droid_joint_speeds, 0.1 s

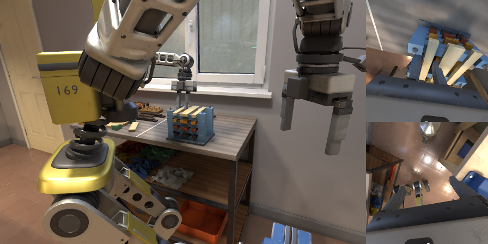R joints -33 131 29 112 -61 69 -141, 398 -284 231, 0 0 -100, 0 -100 0, 110. L joints 80 91 -87 125 -79 86 84, 280 333 141, -16 -20 -97, 78 -63 0, 27. Torso joints 301. Base. Camera 86 -614 402, 19 93 -33, 98 -21 -4

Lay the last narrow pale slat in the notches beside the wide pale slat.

[0.00, 0.00, 0.00, 0.00, 0.00, 0.00, 0.00, 0.00, 0.05, 0.00, 0.08, -0.01, 0.07, 0.11, 0.02, 0.70, 0.000, 0.000, 0.000, 0.00]
